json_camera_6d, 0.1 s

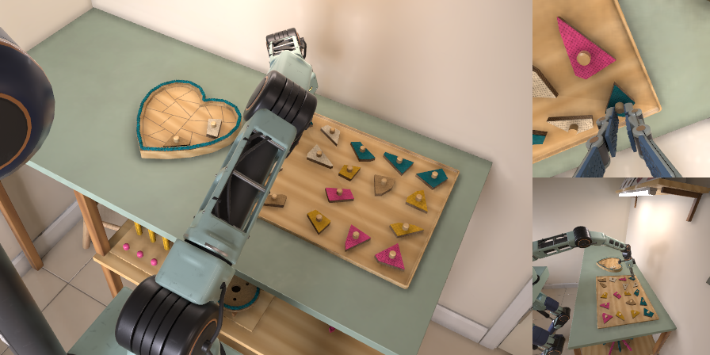R 98 -167 1389, 21 40 89, -74 -52 41, 13. Base. Camera 974, 4 -66 -75
{"arm": {"position": [0.098, -0.167, 1.389], "rotation": [-0.633, 0.750, -0.191, -0.745, -0.523, 0.414], "gripper": 0.013}, "base": [0.000, 0.000, 0.000]}

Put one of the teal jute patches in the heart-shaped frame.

{"arm": {"position": [0.097, -0.174, 1.380], "rotation": [-0.633, 0.751, -0.190, -0.745, -0.523, 0.414], "gripper": 0.000}, "base": [0.000, 0.000, 0.000]}
